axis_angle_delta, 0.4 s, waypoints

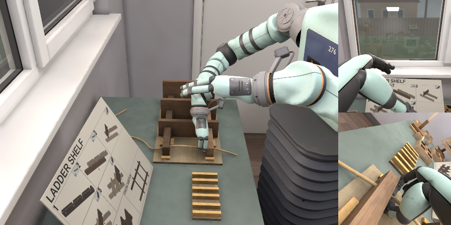R 402 -105 22, 0 0 -100, 27 96 0, 0, tips 15 29 92, 17 45 93, 6 37 54. L 508 194 416, 27 -75 -60, -95 -11 -30, 81, tips 13 10 103, 18 -89 104, 3 -89 105. Base. Camera 722 799 764, -19 -83 -53, -98 22 -1

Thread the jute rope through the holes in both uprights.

right position: -0.1 0.0 6.0; rotation: 0.23 -0.86 -0.46 2.2; gripper: 4.1; thumb: -0.2 -2.6 0.5; index: -0.4 3.1 0.5; middle: 0.0 -0.1 0.8
left position: 0.0 0.0 0.0
base: 0.0 0.0 0.0
